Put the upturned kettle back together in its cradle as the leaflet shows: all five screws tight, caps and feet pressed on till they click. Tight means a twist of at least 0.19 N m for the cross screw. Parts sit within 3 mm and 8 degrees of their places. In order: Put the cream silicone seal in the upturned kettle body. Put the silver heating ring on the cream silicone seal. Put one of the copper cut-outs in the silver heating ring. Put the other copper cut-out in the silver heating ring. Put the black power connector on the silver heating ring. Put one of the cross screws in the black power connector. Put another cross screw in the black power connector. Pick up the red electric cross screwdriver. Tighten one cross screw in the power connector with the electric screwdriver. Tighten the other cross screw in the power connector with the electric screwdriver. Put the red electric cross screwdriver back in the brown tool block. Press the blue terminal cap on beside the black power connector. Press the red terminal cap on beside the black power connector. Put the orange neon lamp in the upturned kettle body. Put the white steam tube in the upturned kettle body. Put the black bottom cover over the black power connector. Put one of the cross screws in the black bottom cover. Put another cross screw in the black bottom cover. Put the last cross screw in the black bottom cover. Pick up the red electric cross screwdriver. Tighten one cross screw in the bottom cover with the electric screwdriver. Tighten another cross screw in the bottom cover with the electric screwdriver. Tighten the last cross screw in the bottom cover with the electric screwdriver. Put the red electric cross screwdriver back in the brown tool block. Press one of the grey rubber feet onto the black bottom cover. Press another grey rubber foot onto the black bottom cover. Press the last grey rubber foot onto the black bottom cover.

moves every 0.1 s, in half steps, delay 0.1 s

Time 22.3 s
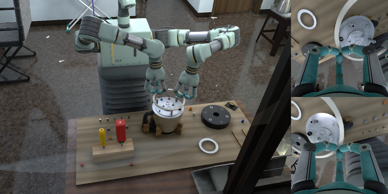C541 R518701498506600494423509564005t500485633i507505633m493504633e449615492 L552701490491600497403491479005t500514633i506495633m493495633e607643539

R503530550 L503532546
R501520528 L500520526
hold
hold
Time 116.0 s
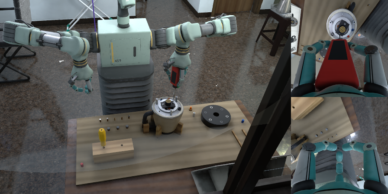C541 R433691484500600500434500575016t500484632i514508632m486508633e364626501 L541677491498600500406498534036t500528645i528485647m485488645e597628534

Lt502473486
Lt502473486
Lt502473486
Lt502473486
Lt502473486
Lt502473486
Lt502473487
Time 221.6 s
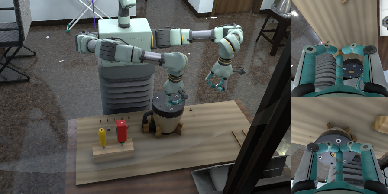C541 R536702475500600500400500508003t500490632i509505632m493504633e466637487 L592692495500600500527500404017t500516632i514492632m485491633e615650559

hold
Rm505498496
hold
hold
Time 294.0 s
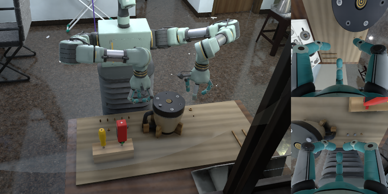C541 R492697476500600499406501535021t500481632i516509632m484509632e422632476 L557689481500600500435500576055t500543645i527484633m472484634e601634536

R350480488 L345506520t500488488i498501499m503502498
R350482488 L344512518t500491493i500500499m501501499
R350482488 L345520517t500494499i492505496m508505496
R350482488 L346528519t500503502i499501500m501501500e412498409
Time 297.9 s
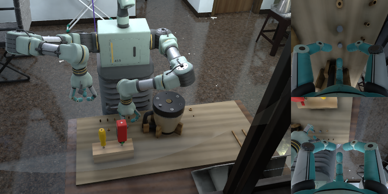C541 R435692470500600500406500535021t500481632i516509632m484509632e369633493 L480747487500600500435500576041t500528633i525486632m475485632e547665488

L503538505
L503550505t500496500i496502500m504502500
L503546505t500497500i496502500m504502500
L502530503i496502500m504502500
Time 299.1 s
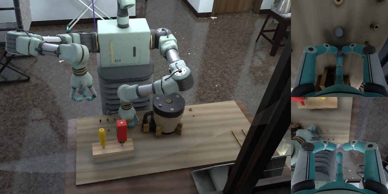C541 R435692470500600500406500535021t500481632i516509632m484509632e369633493 L480755488500600500435500576012t500515633i512493633m488493633e546671488

Lt500500499i499500499m501500499
Lt500498497i495503496m505503496
Lt500495496i491506494m509506493
Lt500494496i490506493m510506493
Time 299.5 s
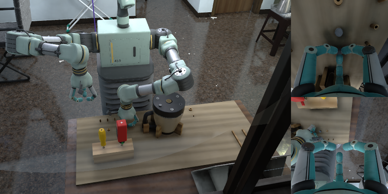C541 R435692470500600500406500535021t500481632i516509632m484509632e369633493 L480755488500600500435500576010t500514632i511494632m488494632e546671488

Li491505494m509505494
L502496503m510505494
L502482503
L502462503i490505493m510505493
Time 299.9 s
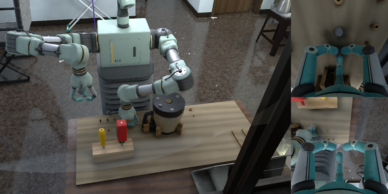C541 R435692470500600500406500535021t500481632i516509632m484509632e369633493 L481755488500600500435500576010t500513632i511494632m489494632e546671488

L501430502
L503400501t500494497
L512376500m511505492
L522362501t500494496
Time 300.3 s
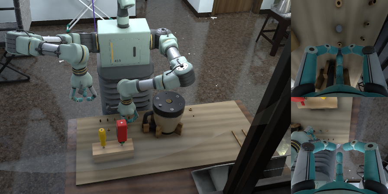C541 R435692470500600500406500535021t500481632i516509632m484509632e369633493 L481742488500600500436500576010t500513632i511494632m489494632e548662488

L536358501e547408525
L550360501
L568368499
L584378499
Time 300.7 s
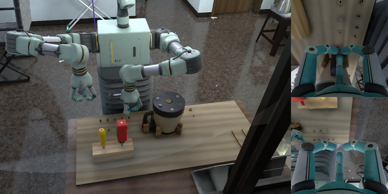C541 R435692470500600500406500535021t500481632i516509632m484509632e369633493 L487721487500600499435500576010t500513632i511494632m489494632e556647493

L602392497
L616406496
L627424495
L634438495
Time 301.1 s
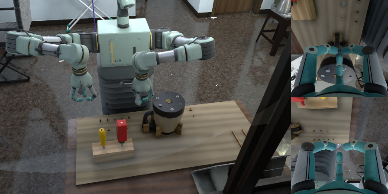C541 R435692470500600500406500535021t500481632i516509632m484509632e368633493 L506704487499600500435500576010t500513632i511494632m489493632e572637504

L641454494
L645468493
L645482493
L643492495t500494497i489506492
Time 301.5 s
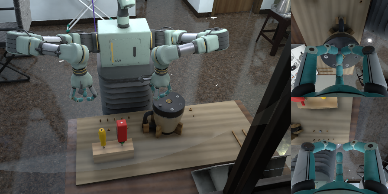C541 R435692470500600500406500535021t500481632i516509632m484509632e368633493 L526700486499600500435500576010t500513632i511494632m489493632e589635518

L629502494
L611510496
L583516497
L557518500
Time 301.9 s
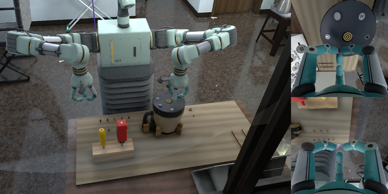C541 R435692470500600500406500535021t500481632i516509632m484509632e368633493 L546701485499600500435500576010t500513632i511494632m489493632e599638530

L532514501
hold
hold
hold
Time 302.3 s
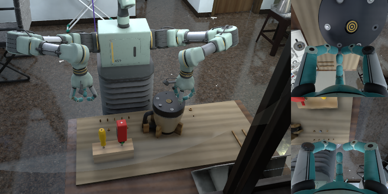C541 R435692470500600500406500535021t500481632i516509632m484509632e369633493 L549703485500600500435500576010t500513632i511494632m489493632e602640532

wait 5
L497496502
L496496500
hold
hold
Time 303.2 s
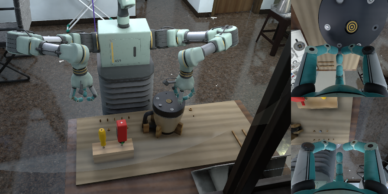C541 R435692470500600500406500535021t500481632i516509632m484509632e369633493 L548703485500600500435500576010t500513632i511494632m489493632e601640531

hold
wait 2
Lt500495498i488505492m511506491
hold
hold
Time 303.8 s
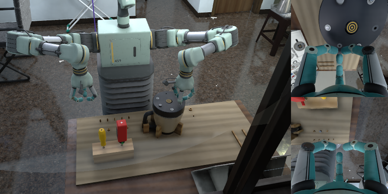C541 R435692470500600500406500535021t500481632i516509632m484509632e369633493 L548703485500600500435500576010t500513632i511494632m489494632e601640531

L499504503
L499512503
L499516503
L501518502
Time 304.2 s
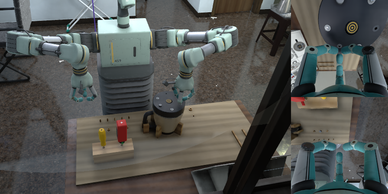C541 R435692470500600500406500535021t500481632i516509632m484509632e369633493 L548705485500600500435500576010t500513632i511494632m489494632e601641531

L501516502
L499516503
L499516503
L499516503
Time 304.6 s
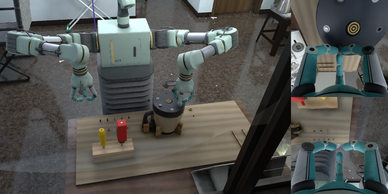C541 R435692470500600500406500535021t500481632i516509632m484509632e369633493 L548708485500600500435500576010t500513632i511494632m489494632e602642531

L499516503
L498514501
hold
hold
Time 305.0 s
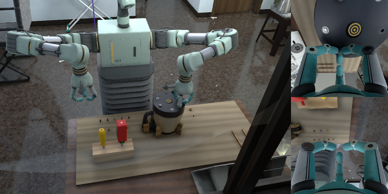C541 R435691470500600500406500535021t500481632i516509632m484509632e369633493 L548709485500600500435500576010t500513632i511493632m489494632e602643530

L501506502
hold
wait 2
R509512506t500496500i504502500m496502500 L501504502t500496499i491504494m509504494
R521528510t500490501i509506501m491505501 L501500502t500499499i497502498m503502498
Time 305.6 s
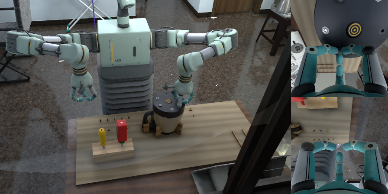C541 R435692470500600500406500535025t500479632i518510632m482510632e369633493 L548709485500600500435500576010t500513632i511493632m489494632e602643530

R538556519m492505500 Lt500501500i501500500m499500500
R553576523t500494500 L501498502t500502500i502499500m498499500
R563594529 L499482503t500504500i503498500m497498500
R571604533m499501500 L504464502t500504500i503498500m497498500
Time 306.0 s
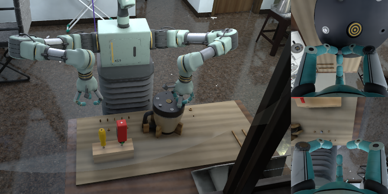C541 R442702473500600500406500535041t500471633i524515633m476514632e373638487 L548709485500600500435500576014t500516631i513493632m487493632e602643530

R572608535 L527444497i503498500m497498500
R573610537 L555434494t500501501
R572610535 L589438487t500501501i502499500
R572612535 L611446484
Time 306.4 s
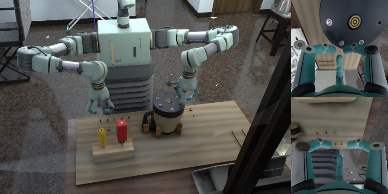C541 R453719478500600500406500535042t500471633i525515633m475515632e384647478 L555700484500600500435500576020t500518632i516491632m484491632e603640535

R571612533 L623456481
R565608532 L623462481
R558598527 L612468483
R545584523 L596474487
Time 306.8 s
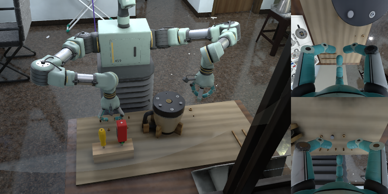C541 R464737483500600500406500535042t500471633i525515633m475515632e397659472 L574694481499600500435499576021t500519632i516490632m484491632e607639543

R532566517 L572480490
R520546513 L551484494
R510528508 L528490496
R503512505500498500500
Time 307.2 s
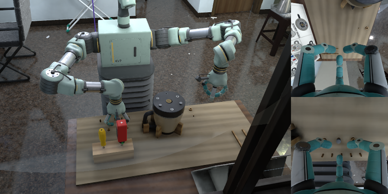C541 R468746485500600500406500535042t500471633i525515633m475515632e403667470 L584692479499600500435500576021t500519632i516490632m484491632e608639546

R499504503 L503496501
hold
R498498501
hold
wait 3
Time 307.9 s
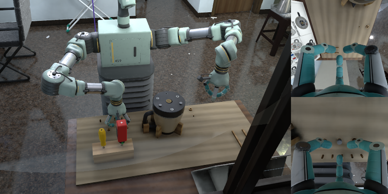C541 R468747485500600500406500534042t500471633i525515633m475515632e403667470 L585692479500600500435500576021t500519632i516490632m484491632e608639546

R496498500 L497496502
hold
hold
R496498500 L497496502
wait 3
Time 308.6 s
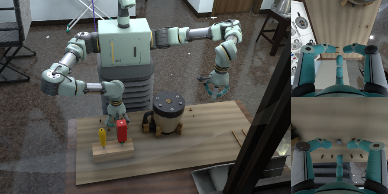C541 R468747485500600500406500534042t500471633i525515633m475515632e403667470 L585692479500600500435500576021t500519632i516490632m484491632e608638546

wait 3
R500518504t500506500i495497499m504497500
R500536504
R500550504t500505500i495497500m504497500
R499546503t500503500i496497500m504498500
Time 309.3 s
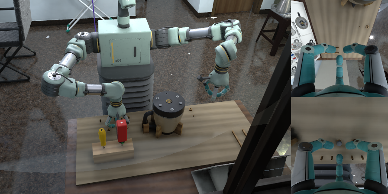C541 R468751485500600500406500534032t500476633i520512632m479512632e404670470 L585692479500600500435500576021t500519632i516490632m484491632e608638546

R499532503t500502500i496497500m504498500
Rt500503500i496497500m504498500
Rt500503500i496497500m504498500
Rt500504500i496497500m504498500
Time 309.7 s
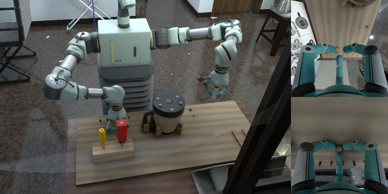C541 R468755485500600500406500534022t500480633i516509633m483510633e404673470 L585692479500600500435500576021t500519632i516490632m484491632e608638546

Rt500504500i495498500m504497500
Rt500504500i495498500m504497500
Rt500504500i495498500m504497500
Rt500504500i500499500m505498500
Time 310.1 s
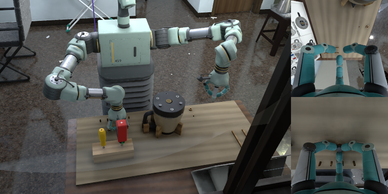C541 R468755485500600500406500534012t500485633i511507634m488507633e404673470 L585692479500600500435500576021t500519632i516490632m484491632e608638546

Rt500502500m500501500
Rt500502498i495497496m504498497
Rt500504496i490495493m507495494
Rt500505496m508495494
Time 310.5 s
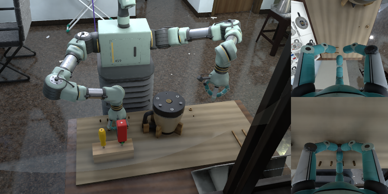C541 R468755485500600500406500534011t500486632i511506633m488506633e404673470 L585692479500600500435500576021t500519632i516490632m484491632e608638546

hold
hold
R498480501
R498460501
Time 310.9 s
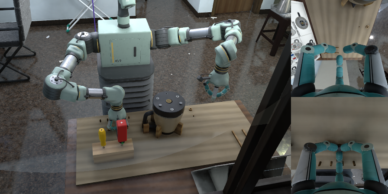C541 R468755485500600500406500534010t500486632i511506633m488506632e404673470 L585692479500600500435500576021t500519632i516490632m484491632e608638546

R501426502
R508398505
R523378509
R543368515
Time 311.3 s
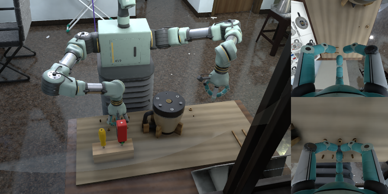C541 R470742485500600500406500534010t500486632i511506633m488506632e404664470 L585692479500600500435500576021t500519632i516490632m484491632e608638546

R566370522i491496494m508496494
R584378528
R599390532m508496495
R608400536
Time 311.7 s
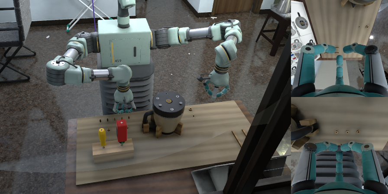C541 R483721490500600500406500534010t500486632i511506632m488506632e415652470 L585692479500600500435500576021t500519632i516490632m484491632e608638546

R616408538
R622416539
R626424539
R627432540
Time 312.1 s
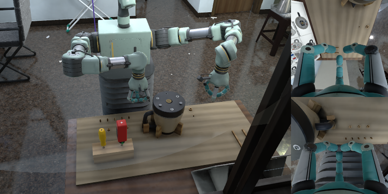C541 R502708496499600500406499534010t500486632i511506632m488506632e434643473 L585692479500600500435500576021t500519632i516490632m484491632e608638546

R631440543
R631450543
R622466539
R607482534
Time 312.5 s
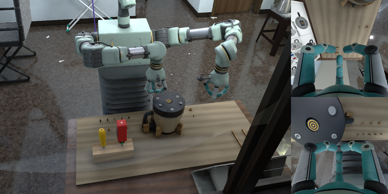C541 R520701501499600500406499534010t500486632i511506632m488506632e454638480 L585692479500600500435500576021t500519632i516490632m484491632e608638546

R578500526m509497494
R551512517m508497495
R525514510
Rt500504498
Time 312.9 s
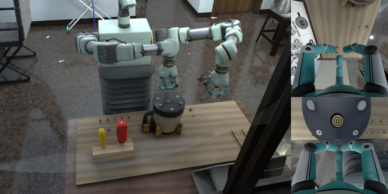C541 R531702505499600500406499534010t500486632i511506633m489506632e464638485 L585692479500600500435500576021t500519632i516490632m484491632e608638546

hold
hold
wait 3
R496504500
R496510500
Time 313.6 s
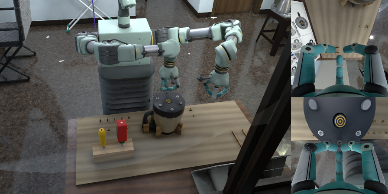C541 R532703505500600500406500534010t500486632i510506632m489506632e464639485 L585692479500600500435500576021t500519632i516490632m484491632e608638546

R496516500
R496516500
R497516502
R497514502
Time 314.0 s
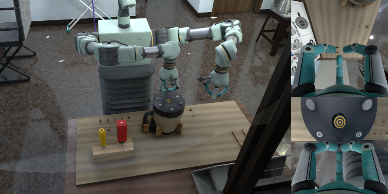C541 R531706505500600500406500534010t500486632i510506632m489506632e464641484 L585692479500600500435500576021t500519632i516490632m484491632e608638546

R497514502
R497514502
R498516501
R498514501
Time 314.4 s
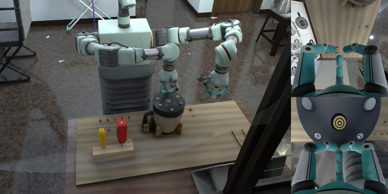C541 R531708505500600500406500534010t500486632i510506632m489506632e464642484 L585692479500600500435500576021t500519632i516490632m484491632e608638546

R498510501
hold
Rt500505497i490496494m509496494
Ri489495493m510496493
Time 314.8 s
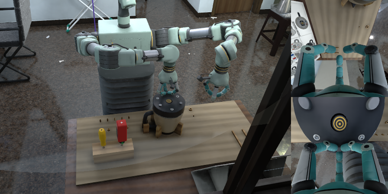C541 R531709505500600500406500534011t500486632i511506632m488507632e465643484 L585692479500600500435500576021t500519632i516490632m484491632e608638546

Rt500506496i488495492m511495492
hold
Rt500505497i491496494m509496494
R498500501t500502499i497498498m503499498
R498496501t500499500i501500500m499500500
Rt500497500i502501500m498501500
R497492502t500496500i503502500m497502500
R497476502t500496500i503502500m497502500
R492456503t500498500
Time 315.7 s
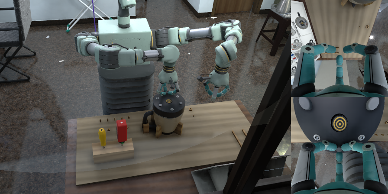C541 R531708505500600500406500534019t500482632i514508633m485509632e465643484 L585692479500600500435500576021t500519632i516490632m484491632e608638546

R471432507i503501500
R441416511
R411412516
R393416518
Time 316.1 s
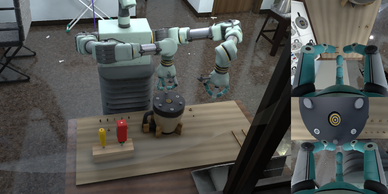C541 R523696506500600500406500534021t500481632i516509633m484509632e458635483 L585692479500600500435500576021t500519632i516490632m484491632e608638546

R391428519t500500501
R402438517
R421454514
R443466510500500500500
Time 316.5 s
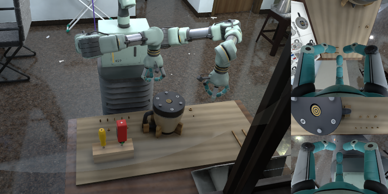C541 R508687508500600500406500534021t500481633i516509633m484509632e444628481 L584692479500600500435500576021t500519632i516490632m484491632e608638546

R467480507
R482490505
hold
hold
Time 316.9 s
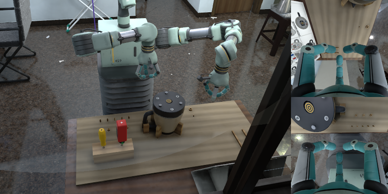C541 R505685508500600500406500534021t500481633i516509633m484509632e441627481 L585692479500600500435500576021t500519632i516490632m484491632e608638546

hold
hold
hold
hold
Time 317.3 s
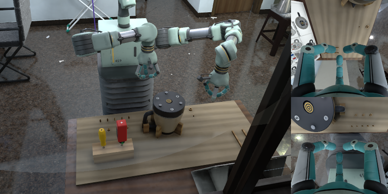C541 R505685508500600500406500534021t500481633i516509633m484509632e441627481 L585692479500600500435500576021t500519632i516490632m484491632e608638546

hold
hold
hold
hold
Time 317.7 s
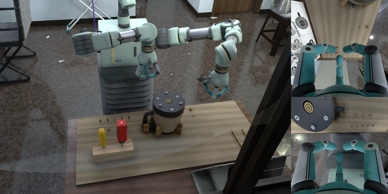C541 R505685508500600500406500534021t500481633i516509633m484509632e441627481 L585692479500600500435500576021t500519632i516490632m484491632e608638546

done
